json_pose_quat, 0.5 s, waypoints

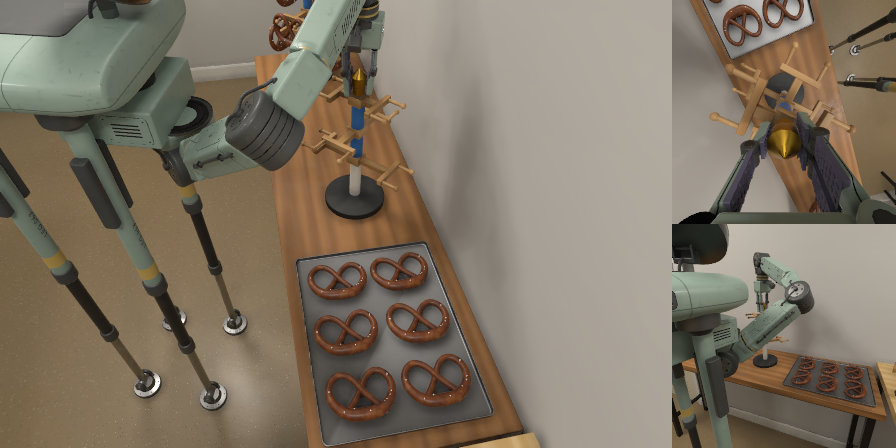R 575 131 340, 0 0 -100, -100 7 0, 31. Base. Camera 636 -739 871, -8 66 -74, 99 12 0
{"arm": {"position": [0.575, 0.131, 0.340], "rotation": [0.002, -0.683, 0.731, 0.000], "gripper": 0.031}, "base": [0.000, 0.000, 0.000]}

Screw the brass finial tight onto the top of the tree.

{"arm": {"position": [0.575, 0.131, 0.339], "gripper": 0.048}}
